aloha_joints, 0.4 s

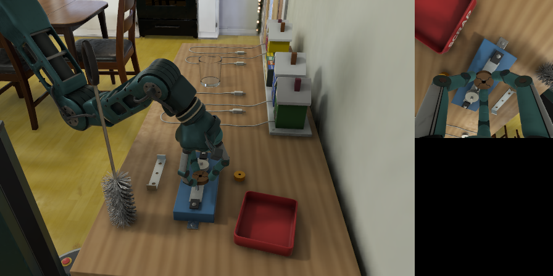R joints 40 26 99 14 -87 162, 464 -294 83, 1 -1 -100, -95 33 -1, 34, tips 0 -26 152, 22 13 152, -21 12 152. Torso joints 845. Base. Camera 359 -867 584, 17 81 -57, 98 -22 -1
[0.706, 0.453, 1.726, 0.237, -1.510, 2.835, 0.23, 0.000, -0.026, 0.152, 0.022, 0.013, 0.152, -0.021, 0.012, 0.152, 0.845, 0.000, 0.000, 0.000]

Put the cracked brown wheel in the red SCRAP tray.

[0.705, 0.604, 1.439, 0.227, -1.290, 2.820, 0.13, 0.000, -0.018, 0.149, 0.012, 0.007, 0.147, -0.012, 0.007, 0.147, 0.845, 0.000, 0.000, 0.000]
